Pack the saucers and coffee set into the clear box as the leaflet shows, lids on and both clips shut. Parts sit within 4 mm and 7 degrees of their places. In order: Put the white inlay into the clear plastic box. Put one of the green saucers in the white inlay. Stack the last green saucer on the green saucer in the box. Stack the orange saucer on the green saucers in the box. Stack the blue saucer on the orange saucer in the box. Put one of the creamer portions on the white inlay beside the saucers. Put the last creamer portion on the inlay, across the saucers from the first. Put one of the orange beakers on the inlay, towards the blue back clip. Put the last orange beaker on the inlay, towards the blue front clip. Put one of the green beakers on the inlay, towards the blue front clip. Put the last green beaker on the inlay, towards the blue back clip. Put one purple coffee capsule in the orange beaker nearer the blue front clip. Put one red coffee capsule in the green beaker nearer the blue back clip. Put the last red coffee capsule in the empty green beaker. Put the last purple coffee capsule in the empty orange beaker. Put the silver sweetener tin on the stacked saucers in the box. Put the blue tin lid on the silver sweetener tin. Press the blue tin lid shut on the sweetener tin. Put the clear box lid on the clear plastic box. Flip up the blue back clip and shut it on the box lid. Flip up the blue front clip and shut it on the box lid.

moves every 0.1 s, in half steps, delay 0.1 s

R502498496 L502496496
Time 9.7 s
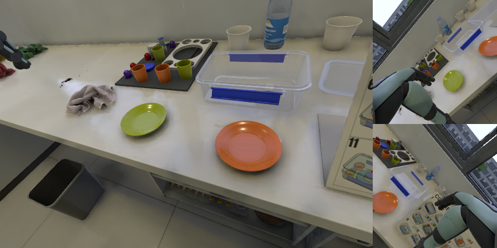C544 R541494267500600500534500594080t513490603i518589604m503590605e591485213 L434518295500600500466500406081t513510603i518411604m503410605e372522256

hold
R500496498 L500498498
R500496498 L498498500500498500500
L496500500
L496502500502496498500e498508502
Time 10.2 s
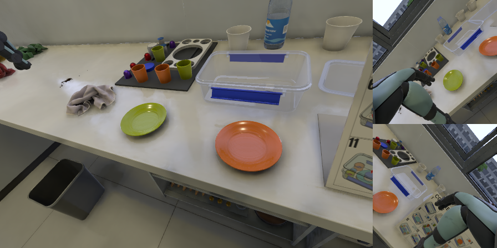C544 R541494267500600500534500594080t513490603i518589604m503590605e591485213 L433518295500600500467500406081t513510603i518411604m503410605e372522255

L494504500502496498500e498510502
L494506502500496496500e496512502
L494508506500494496500e496514502
L494510506500494496500e496516504
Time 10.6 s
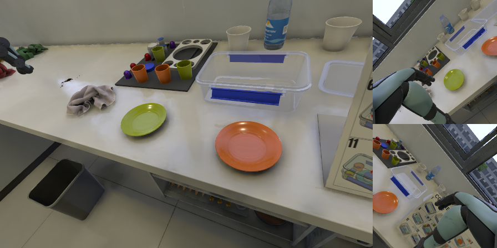C544 R541494267500600500534500594080t513490603i518589604m503590605e591485214 L432520297503600500470501405081t513510603i518411604m503410605e371525256

L494514508498494494500e496522506
L496516510498496494500e498522508
L500520512498496494500e500526514
L504520512498496492500e500526514
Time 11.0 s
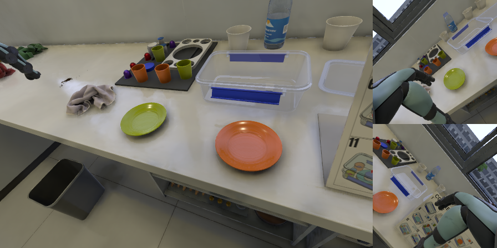C544 R541494267500600500534500594080t513490603i518589604m503590605e591485213 L431525299508600499474501403081t513510603i518411604m503410605e370530257

L508520514498498492500e504526520
L514520516496500492500e508526526
L524522516496504492500e510528530
L532522514498506494500e514526534
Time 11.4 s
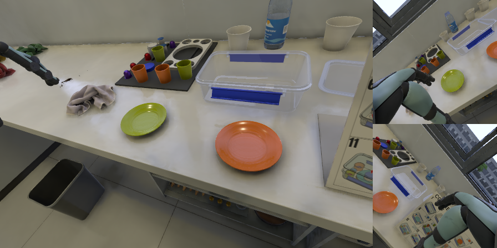C544 R541494267500600500534500594080t513490603i518589604m503590605e591485214 L435530303514599496474500404081t513510603i518411604m503410605e371536262

L538518514498506494500e518518536
L544516512496508494500e522518542
L550512508498510496500e526512544
L554510506500512498500e530506546
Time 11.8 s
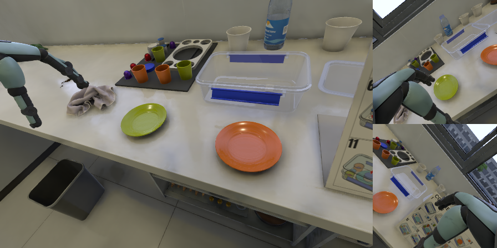C544 R541495267500600500534500594080t513490603i518589604m503590605e591485214 L444535307517598493468498405081t513510603i518411604m503410605e376540271

Re500502500 L558506504500512500500e534502546
L560502502500512502500e538498548
L558498494502512504500e538488542
L556498492504512506500
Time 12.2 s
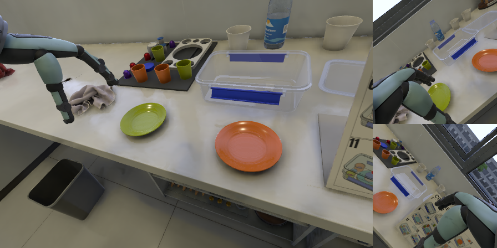C544 R541494267500600500534500594080t513490603i518589604m503590605e591485213 L457536307514599491459497409081t513510603i518411604m503410605e383538279

L554496492506512506500
L548494490506510506500e536484532
L544492488506510506500e532476524
L538492488506508508500e528474520
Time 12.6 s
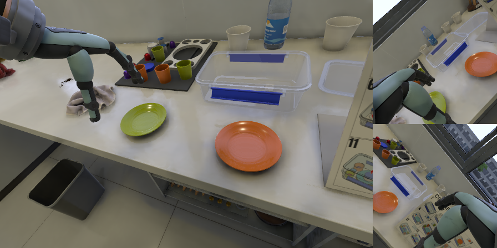C544 R541494267500600500534500594080t513490603i518589604m503590605e591484213 L467536305507600494452499412081t513510603i518411604m503410605e390532285

L532492488506506506500e526476516
L526492488506506506500e522480514
L520492490504504506500e518482512
Re504502506 L516494492504504504500e514486508
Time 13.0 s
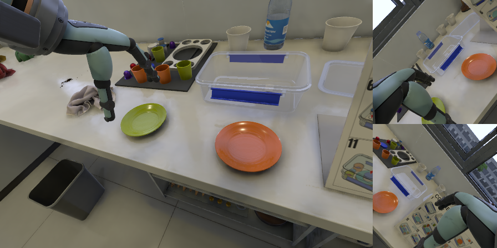C544 R541495268500600500534500594080t513490603i518589604m503590605e591485213 L473536304502600498449499414081t513510603i518411604m503410605e395527288

L512494494504502502500e512492504
L508496496502500502500e506496504
Le508498504
hold
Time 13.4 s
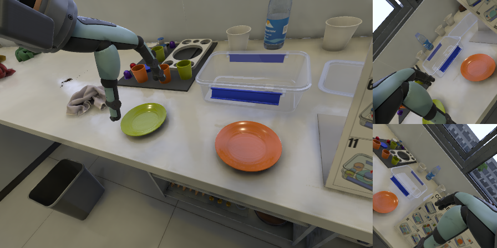C544 R541494267500600500534500594080t513490603i518589604m503590605e591485213 L475535303500600500448500415081t513510603i518411604m503410605e396524288

hold
hold
hold
hold
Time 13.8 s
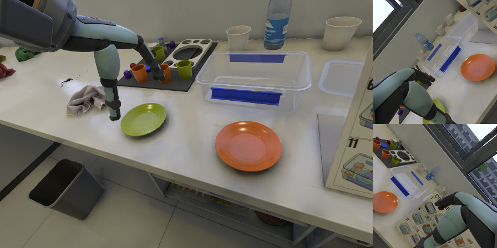C544 R541494267500600500534500594080t513490603i518589604m503590605e591485213 L475535303500600500448500415081t513510603i518411604m503410605e396525288

L500496496
L500494494
hold
hold
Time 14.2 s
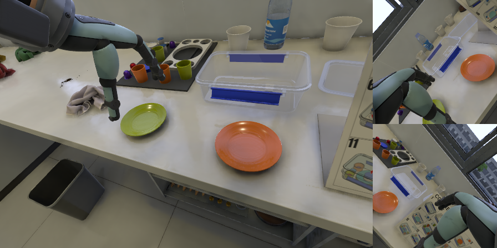C544 R541494267500600500534500594080t513490603i518589604m503590605e591485213 L475534303500600500448500415081t513510603i518411604m503410605e396524288

hold
R500498498
R500500498 L500498498
Re508496504 Le498498498
R502498498e510490502 L502498498e496492494
Re512486500 L502498496e494488492
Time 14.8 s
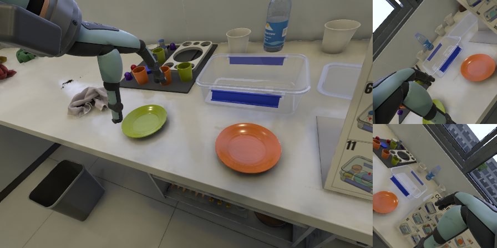C543 R541498269500600500535500594080t513490603i518589604m503590605e592487214 L476538305500600500448500415081t513510603i518411604m503410605e396527289

R502502498e512486502 L500502498e492488492
Re512482500 Le492484490
Re512480500 Le492484488
R500500498e510476498 Le492482488
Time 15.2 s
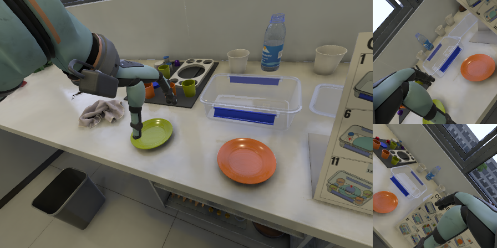C540 R544510275500600500535500594080t513490603i518589604m503590605e596494219 L479550312500600500447500415081t513510603i518411604m503410605e397534294

Re510474496 Le494482488
Re510474496 Le494482488
Re508474496 Le494482486
Re508476496 Le496482486
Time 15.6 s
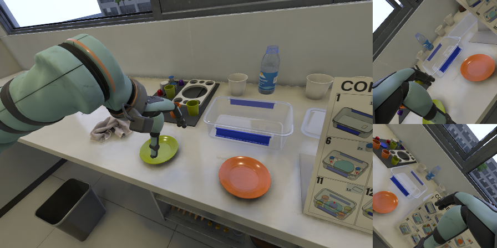C537 R547525283500600500536500593080t513490603i518589604m503590605e601502224 L482565320500600500446500416081t513510603i518411604m503410605e398544300

R500498498e506476496 Le496484488
Re504476496 Le498486488
Re504478496 L500496498e498486488
R500496496e504478496 Le498486488
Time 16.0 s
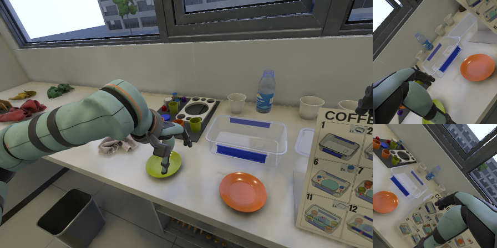C534 R550538290500600500537500593080t513490603i518589604m503590605e604509229 L486578328500600500446500416081t513510603i518411604m503410605e400552304

Re504482498 L500496496e500490490
Re502486500 Le500492492
R500496498e502490500 Le502494494
Re502494500 L500494498
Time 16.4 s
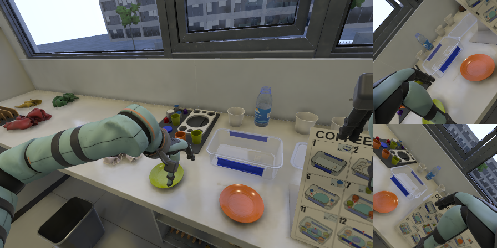C531 R553547294500600500537500593080t513490603i518589604m503590605e607514233 L488587332500600500445500416081t513510603i518411604m503410605e402559307

hold
hold
hold
hold
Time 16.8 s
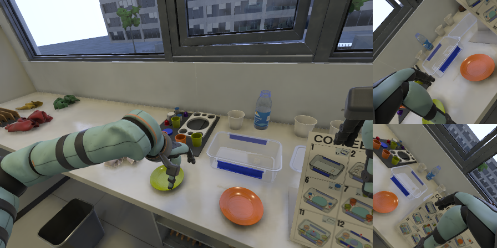C531 R553548295500600500537500593080t513490603i518589604m503590605e607514233 L488588333500600499445500416081t513510603i518411604m503410605e402559307

R500494496
hold
B500501499
B504505493
B511512481
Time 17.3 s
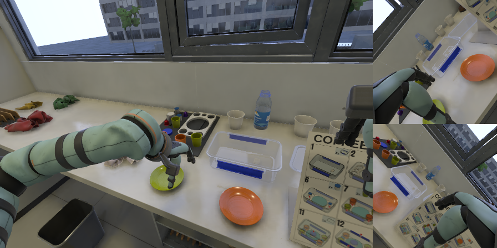C531 R553548295500600500537500593080t513490603i518589604m503590605e607514234 L488587333500600500445500416081t513510603i518411604m503410605e402559308

B520521468
B528529455
L497502508 B534535445
B539539437
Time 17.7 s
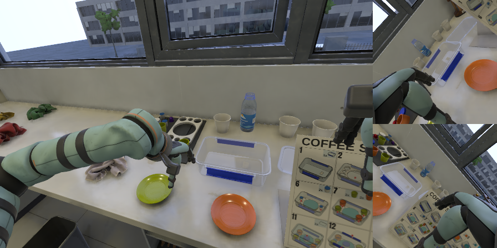C531 R553548296500600500537500593080t513490603i518589604m503590605e607514234 L488588334500600500445500416081t513510603i518411604m503410605e403560308

B542543431
B544545429
B545545428
B543543431
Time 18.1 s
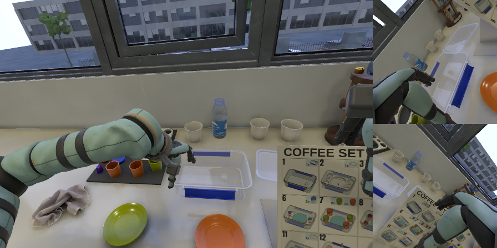C531 R553548295500600500537500593080t513490603i518589604m503590605e607514233 L488588333500600500445500416081t513510603i518411604m503410605e403559308

B540540436
B535535443
B529529453
B521522465
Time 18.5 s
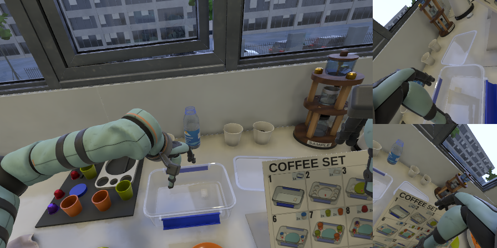C531 R553548294500600500537500593080t513490603i518589604m503590605e608514231 L489588332500600499445500416081t513510603i518411604m503410605e403559306

B513514478
B505506491
hold
hold
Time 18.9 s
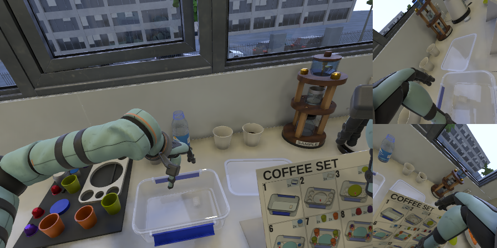C531 R553547294500600500537500593080t513490603i518589604m503590605e607514232 L488587332500600500445500416081t513510603i518411604m503410605e403559307

hold
hold
hold
hold
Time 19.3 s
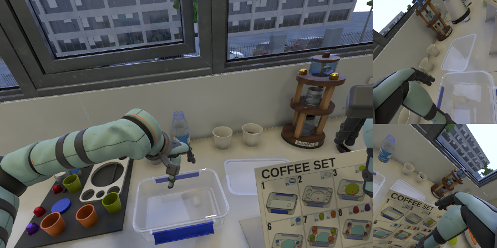C531 R553548295500600500537500593080t513490603i518589604m503590605e607514233 L488588333500600499445500416081t513510603i518411604m503410605e402559307

hold
hold
L480504511500492500500t500495501i500505501m500506500
L457514530500484500500t500489501i500511501m500511500
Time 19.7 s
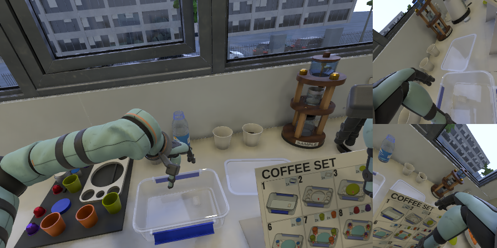C531 R553548295500600500537500593080t513490603i518589604m503590605e607514233 L486588334500600500447500415081t513509604i518412605m503412605e401559307

L436522544502478500500t500489501i500512501m500512500
L422528551502472500500t500488500i500511500m500512500
L418528553502470500500t500489500i500511500m500512500
L420528555502470500500t500489500i500511500m500512500
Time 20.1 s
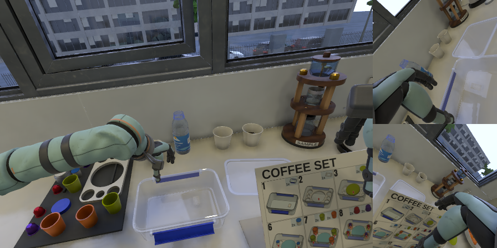C531 R553548295500600500537500593080t513490603i518589604m503590605e607514233 L470595345501600500465500406055t513495605i518428606m504427605e391558299

L420528555502472500500t500488500i500511500m500512500
L420528555502472500500t500497500i500504500m500501500
L420528555502470500500t500490499i500506499m500503499
L420528555502470500500t500500499i500503500m500503500
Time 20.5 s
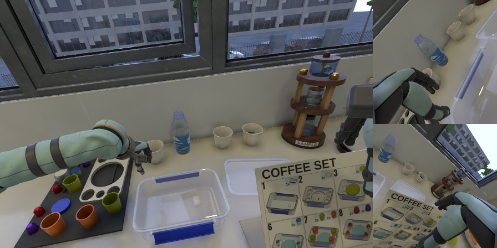C531 R553548295500600500537500593080t513490603i518589604m503590605e607514233 L452602357501600501486501401037t513485605i518437605m504435605e385556292

L420528555502470500500t500496500i500503500m500505500
L420528553502470500500t500495500i500504500m500501500
L420528553504470500500t502478495i500514496m500506498
L420528555504470500500t500499500i500501500m500501500
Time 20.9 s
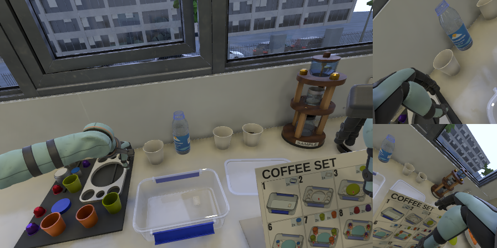C531 R553548295500600500537500593080t513490603i518589604m503590605e607514233 L434609369501600503509502400022t513476604i518444605m504440605e383557290

L420528555502470500500i500496501
L422528555502470502500
L422528555502470502500
L422528555502470500500
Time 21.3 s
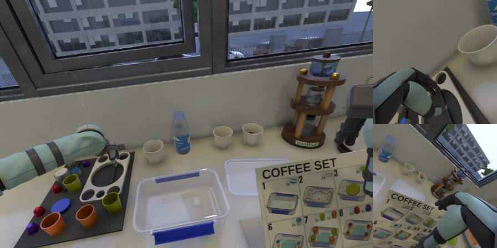C531 R553548295500600500537500593080t513490603i518589604m503590605e607514233 L415616381501600503531503405027t513480604i518441606m504440605e385562292

L424528553502470500500
L426526553504472500500
L440520542504478500500
L459514530502484502500
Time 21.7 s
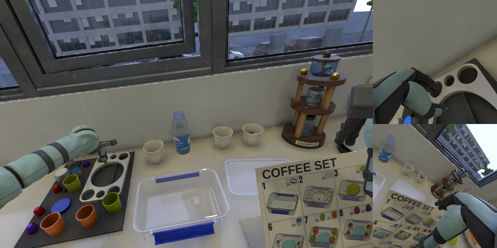C531 R553548295500600500537500593080t513490603i518589604m503590605e607514233 L398622392501600505550504413028t513481604i518440606m504440605e391569297

L481506515502490502500
hold
hold
hold
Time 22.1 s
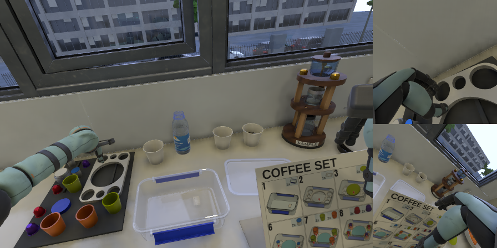C531 R553548295500600500537500593080t513490603i518589604m503590605e607514233 L395623394500600505554505416028t513481604i518440606m504440605e393571298

hold
hold
L504494498
hold
hold
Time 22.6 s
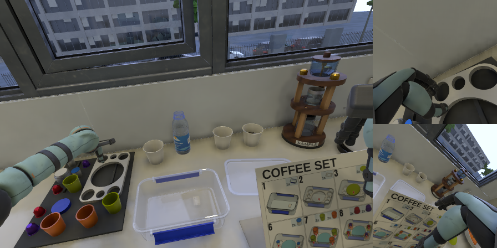C531 R553548295500600500537500593080t513490603i518589604m503590605e607514233 L396623394500600505554505416028t513481604i518440606m504440605e393571299

hold
L504510494
L506524492498502498500
L504528492
L502524494500500500500
